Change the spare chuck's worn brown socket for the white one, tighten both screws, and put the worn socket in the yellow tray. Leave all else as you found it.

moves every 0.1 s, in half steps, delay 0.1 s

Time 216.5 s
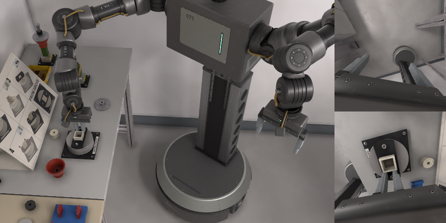C549 R408837518500600500400500506015e402742573 L579740433500600500420500560110e626660478

R490498519
R487498485
R493502464
R505500462
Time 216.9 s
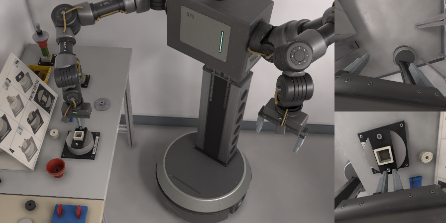C549 R407837523500600500400500506014e401741576 L580740434500600500420500560110e626659477

R514500483
R516500516
R509500539
R499500540
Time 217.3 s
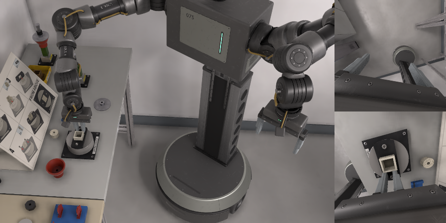C549 R408837518500600500400500506015e403741573 L579740433500600500420500560110e626659477

R490498519
R487498487
R492500462
R505500462
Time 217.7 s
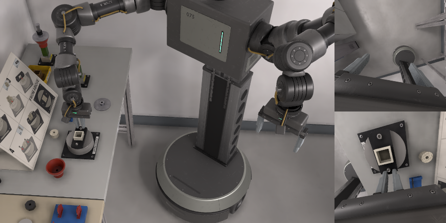C549 R408837523500600500400500506014e401741576 L580740434500600500420500560110e626659477

R513500481
R516500516
R509500539
R499500543
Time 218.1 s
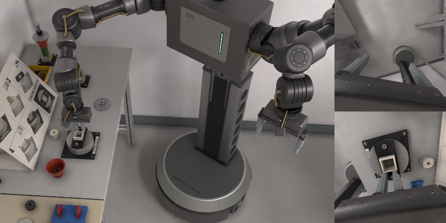C549 R408837518500600500400500506015e403742573 L579740433500600500420500560110e627659477

R489500522e493494514
R487498487
R492498462
R504498461
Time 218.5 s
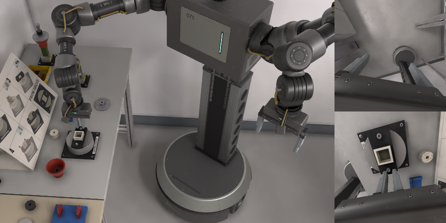C549 R408837523500600500400500506014e401741576 L580740434499600500420500560110e626660478

R515502480
R516502516
R509500539
R499500543
